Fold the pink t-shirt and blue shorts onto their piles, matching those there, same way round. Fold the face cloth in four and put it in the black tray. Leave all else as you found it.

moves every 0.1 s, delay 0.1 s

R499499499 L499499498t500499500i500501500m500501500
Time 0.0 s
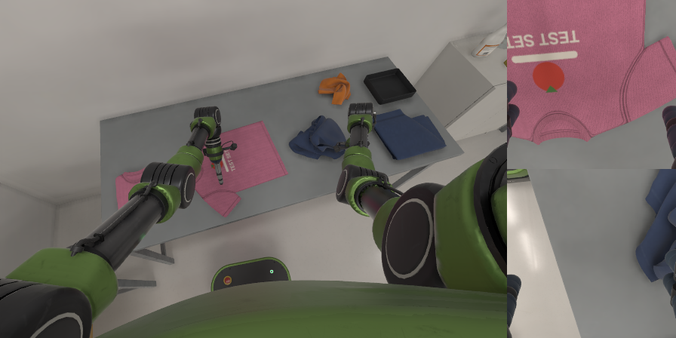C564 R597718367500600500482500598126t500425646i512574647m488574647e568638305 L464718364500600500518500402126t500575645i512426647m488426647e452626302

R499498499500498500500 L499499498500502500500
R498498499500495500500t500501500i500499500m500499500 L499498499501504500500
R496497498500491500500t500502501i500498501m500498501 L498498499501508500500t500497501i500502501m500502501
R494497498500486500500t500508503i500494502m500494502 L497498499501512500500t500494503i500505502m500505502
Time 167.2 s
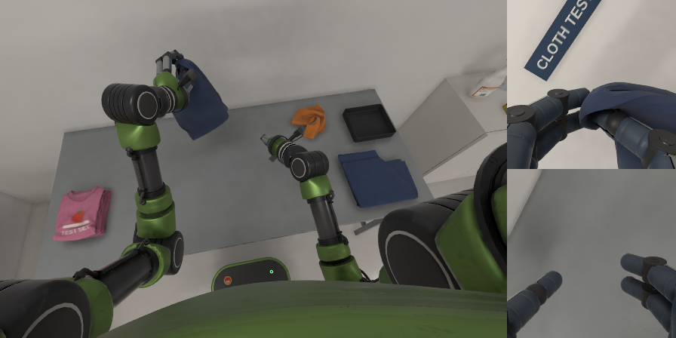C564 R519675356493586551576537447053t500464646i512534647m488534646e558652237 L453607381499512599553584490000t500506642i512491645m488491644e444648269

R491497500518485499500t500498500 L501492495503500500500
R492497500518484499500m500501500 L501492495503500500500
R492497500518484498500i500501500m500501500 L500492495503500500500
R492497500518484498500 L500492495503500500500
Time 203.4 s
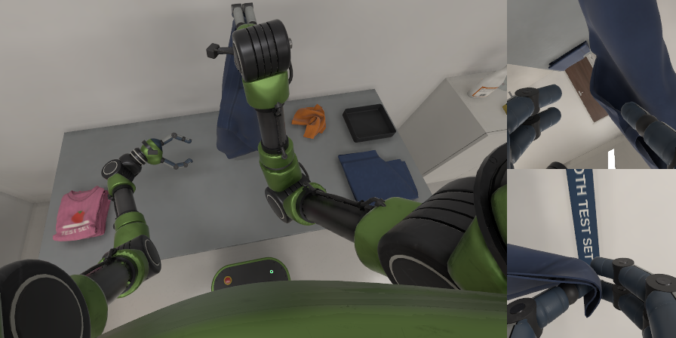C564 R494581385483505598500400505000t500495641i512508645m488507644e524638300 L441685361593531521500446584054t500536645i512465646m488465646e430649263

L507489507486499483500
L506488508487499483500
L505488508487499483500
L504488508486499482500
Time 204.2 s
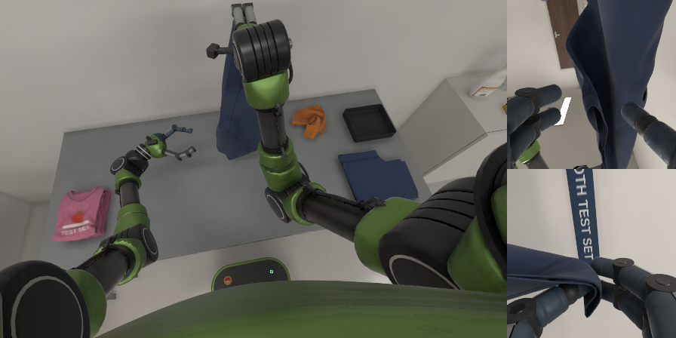C564 R494581385483505598500400505000t500495641i512508645m488507644e524638300 L444677368598496518482481596054t500536645i512465646m488465646e428646269

L501488509489500485500
L500491507491500488500
L500493505493500490500
hold
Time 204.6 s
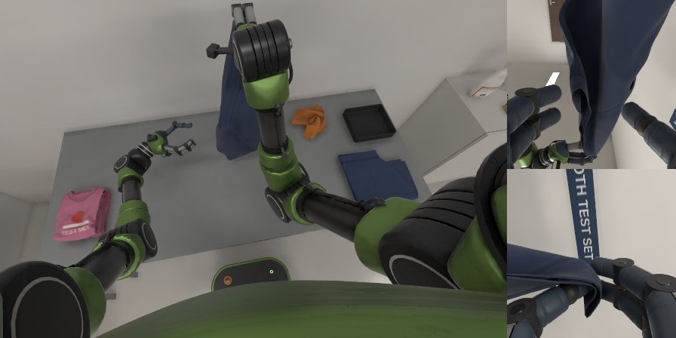C564 R494581385483505598500400505000t500495641i512508645m488507644e524638300 L444673371596482519480497598054t500536645i512465646m488465646e427645272

hold
hold
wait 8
L505496498500501499500
L508494498500502498500
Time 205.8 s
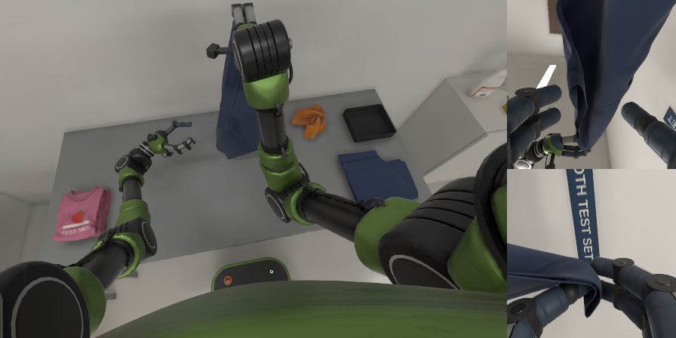C564 R494581385483505598500400505000t500495641i512508645m488507644e524638300 L444672372596479520480500598054t500536645i512465646m488465646e427645273

L513491497500503497500
L517488497501504496500
L521486497501505496500
L524486497501506495500
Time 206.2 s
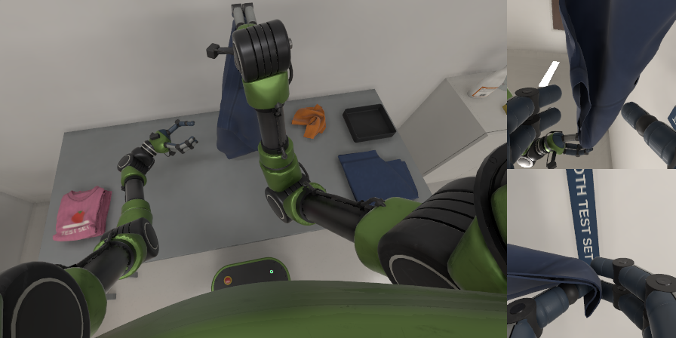C564 R494581385483505598500400505000t500495641i512508645m488507644e524638300 L447670371596476517483500598054t500536645i512465646m488465646e429645273

L526486497501505495500
L526486497501505496500
L526486498500503497500
L526487499500502498500
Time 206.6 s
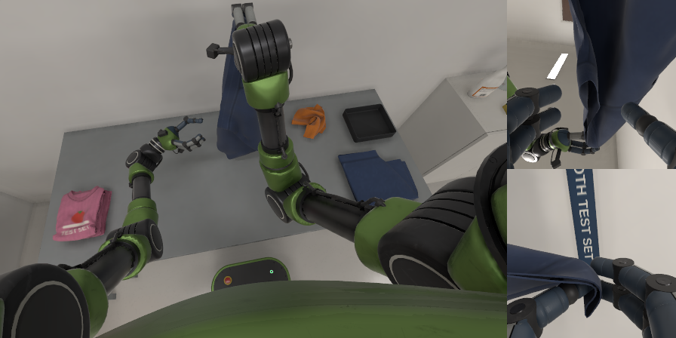C564 R494581385483505598500400505000t500495641i512508645m488507644e524638300 L455665370595471511489500599054t500536645i512465646m488465646e431646272

L527488500
L527489500m500501500
L527490500
L527490501t500499500
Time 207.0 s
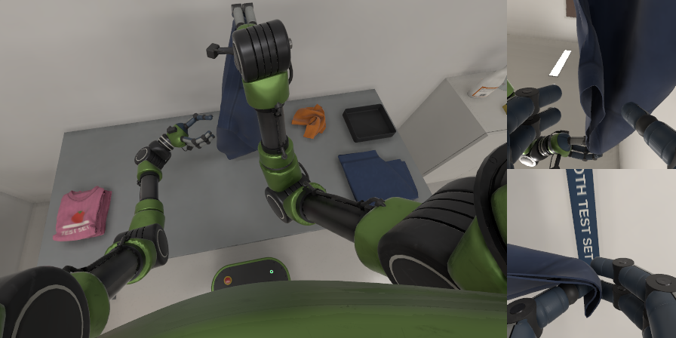C564 R494581385483505598500400505000t500495641i512508645m488507644e524638300 L464661371595469509491500600054t500536645i512465646m488465646e435647270

L526491501i500501500
L524492501
L520494501
L515495501
